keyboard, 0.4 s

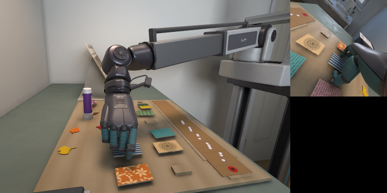R -32 228 349, 1 100 -1, 23 -2 -97, 29, tips 16 14 108, 16 80 107, 6 36 87, -9 31 78, -18 32 70. Base. Camera 1100, 1 26 97, 100 -5 0

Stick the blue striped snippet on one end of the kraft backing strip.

> x9 thumb 1 6 -2 index 1 -6 -2
